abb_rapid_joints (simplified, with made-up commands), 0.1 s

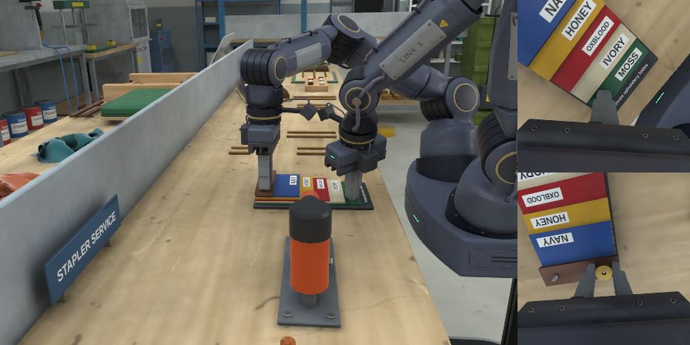R joints -23 68 41 57 -51 85 -115, 498 143 52, 0 0 -100, 7 100 0, 25. L joints -9 11 -1 129 -8 40 -41, 326 139 27, 1 -26 -97, -82 -56 14, 0. Torso joints 441. Base. Camera 415 1030 388, 10 -94 -34, -99 -10 -2
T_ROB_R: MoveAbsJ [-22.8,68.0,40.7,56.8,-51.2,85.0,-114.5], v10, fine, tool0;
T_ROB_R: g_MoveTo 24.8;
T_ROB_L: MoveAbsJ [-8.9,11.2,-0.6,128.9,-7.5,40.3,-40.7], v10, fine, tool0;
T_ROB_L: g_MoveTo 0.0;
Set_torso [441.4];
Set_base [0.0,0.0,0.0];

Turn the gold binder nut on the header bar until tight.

T_ROB_R: MoveAbsJ [-24.8,66.9,35.7,56.2,-46.8,83.5,-84.9], v200, fine, tool0;
T_ROB_R: g_MoveTo 12.7;
T_ROB_L: MoveAbsJ [-8.7,12.1,-0.7,129.2,-7.5,39.1,-41.1], v40, fine, tool0;
T_ROB_L: g_MoveTo 0.2;
Set_base [0.0,0.2,0.0];
